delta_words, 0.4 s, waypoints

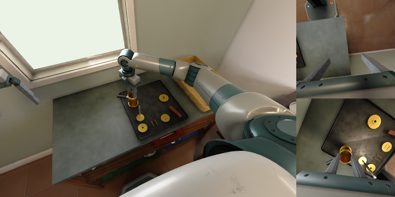R -102 611 523, 0 100 0, 73 0 -68, 43. L -557 443 306, 0 100 0, -90 0 -44, 128. Base. Head -26 52. Camera 732, 0 78 62, 100 0 0

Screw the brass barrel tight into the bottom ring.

R right 4 up 21 near 7 ccw 12 L left 1 down 1 away 3 tipaway 0 B500500500
